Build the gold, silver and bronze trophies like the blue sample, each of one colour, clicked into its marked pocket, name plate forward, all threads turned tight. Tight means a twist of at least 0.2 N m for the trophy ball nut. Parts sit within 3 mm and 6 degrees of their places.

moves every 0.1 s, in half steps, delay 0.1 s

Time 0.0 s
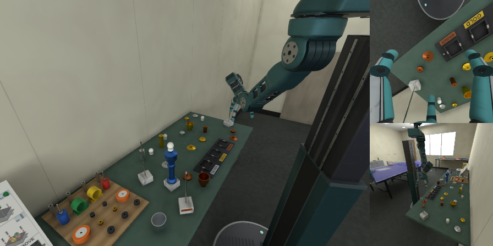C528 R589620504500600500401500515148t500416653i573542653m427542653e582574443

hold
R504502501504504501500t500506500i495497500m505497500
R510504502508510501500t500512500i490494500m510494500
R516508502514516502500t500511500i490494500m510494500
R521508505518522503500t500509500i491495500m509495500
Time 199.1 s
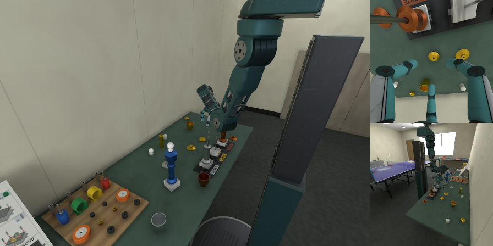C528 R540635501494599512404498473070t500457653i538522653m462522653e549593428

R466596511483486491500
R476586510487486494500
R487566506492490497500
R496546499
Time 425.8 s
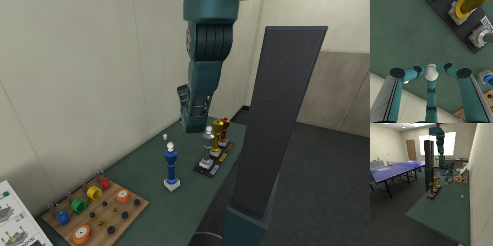C528 R511626486502600497462498407023t500480652i517510651m483510651e511582407

R596446519500514500500
R597448517500514498500
R597448515502514498500
R599450511502514500500
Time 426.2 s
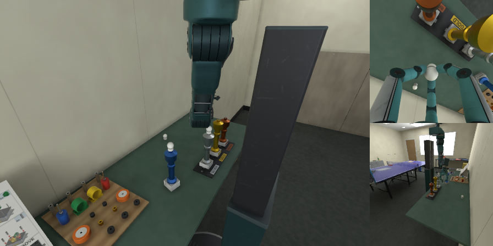C528 R531615490502600497452498412023t500480652i517510651m483510651e518579413

R600454507502514500500
R600458505502514500500
R588470504502514500500
R572484503502514500500
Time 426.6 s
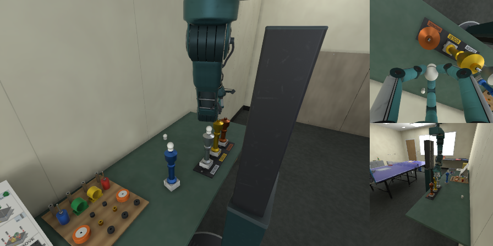C528 R554604492501600499443499418023t500480652i517510651m483510651e530573420

R548500501502510500500t500519491i479488488
R522510499
R506516499
hold
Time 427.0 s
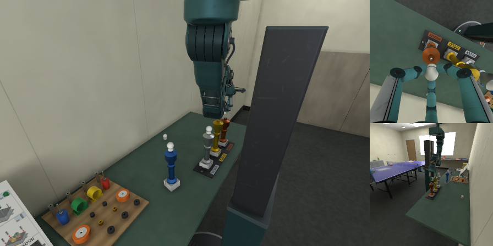C528 R563604492500600500438500422023t500480652i518510651m483510651e532572421

R500506500
R500502500
hold
hold
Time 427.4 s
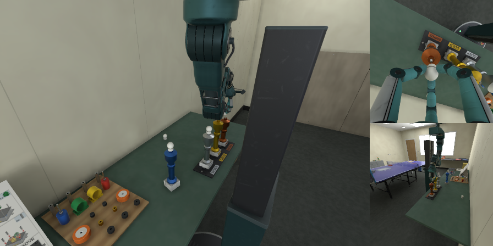C528 R563606492500600500438500421023t500480652i518510651m483510651e532573420

R508508499
R518516499
R516520498
R506520499
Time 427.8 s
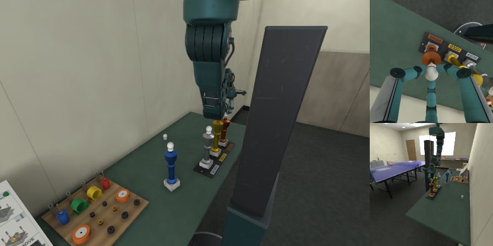C528 R565608492500600500438500422023t500480652i518510651m483510651e533573420

R500520500
R500516500
R500510500
hold
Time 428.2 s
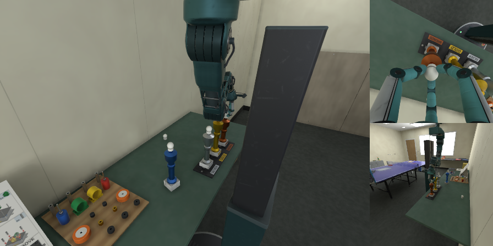C528 R566612492500600500438500421023t500481651i518510651m483510652e533574419

hold
hold
hold
R500502500500512500500
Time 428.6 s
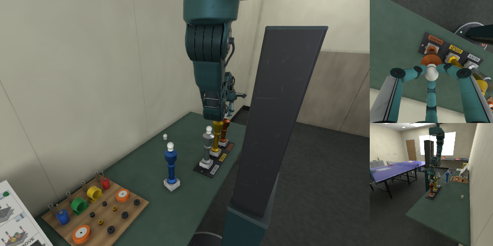C528 R566612492500600500438500421023t500481651i518510651m483510652e533574419

R500502500500528500500
R500502502500556502500
R500502502500582502500
R500502500498596500500
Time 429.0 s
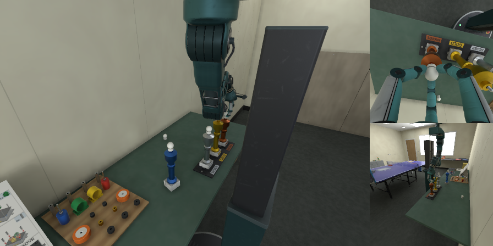C528 R566612492500600500419500442023t500480651i518510651m483510652e532573420

R500502502498598500500
R500502502498598500500
R500502502500598500500
R500502502500598500500
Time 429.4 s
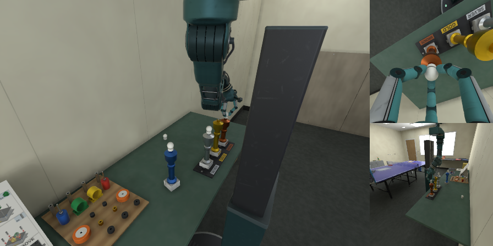C528 R566612492500600500400500509023t500480652i518510651m483510651e531566429

R500502502500592500500
R500502500500560500500
hold
R500502500500504502500
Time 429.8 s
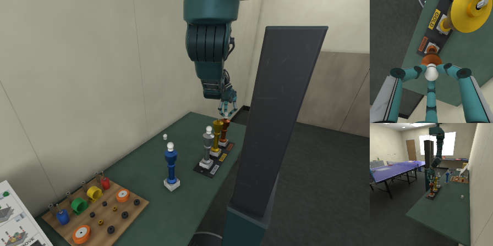C528 R566612492501600500418501558023t500480652i518510651m483510651e534556438

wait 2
Rt500514493i483491491m518491490
Rt500505498i494497498m506497497
Rt500499500i501500500m499500500
Rt500499500
R500502502t500498500i501501500m499501500
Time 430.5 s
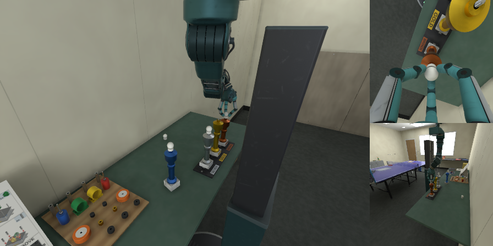C528 R566612492500600500419500558027t500479652i519511652m481511652e534555438

Rt500498500i502501500m499501500
hold
hold
R500496500t500499500m498501500
R500480498t500498500
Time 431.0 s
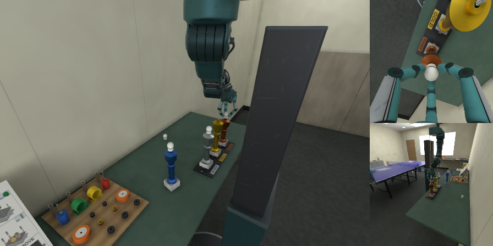C528 R566612492500600500419500558030t500477652i521512652m480511652e534555438

R500466498i501501500m498501500
R500474498i501501501
R500488498
hold
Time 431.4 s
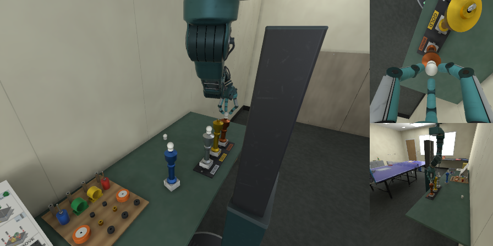C528 R566607492500600500418500558034t500475652i522512652m478512652e534555438

hold
R500502500500454500500
R500502500500410500500
R498500498500388500500
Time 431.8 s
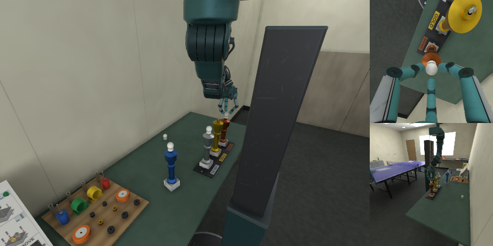C528 R566607492500600500413500548034t500475652i522513653m478513652e533557437

R498498498500388500500
R500500498500388500500
R500500498500388500500
R502500500500388500500
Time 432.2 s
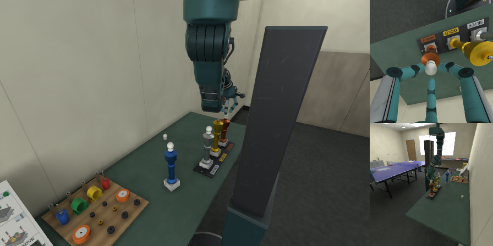C528 R565607491499600499405499470034t500475652i522513653m478513652e532569426

R502500500502396498500
R502500500502434498500
R500500498502474500500
hold
